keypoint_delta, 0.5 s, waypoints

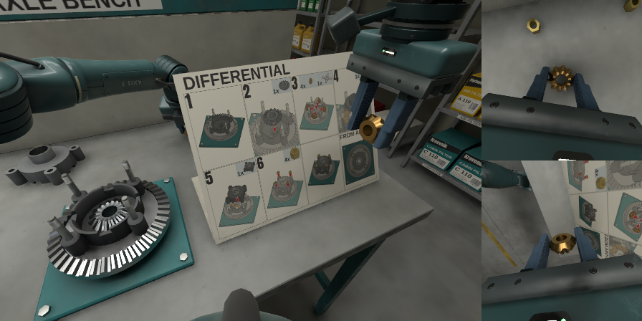R 188 165 267, 1 100 0, -34 0 94, 42. L -155 347 566, 0 93 38, 100 1 -4, 42. Base. Camera 374, 0 64 77, 100 0 0

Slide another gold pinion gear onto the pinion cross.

R500499499497501510503501492 L468429424488506485508507483 B500500500
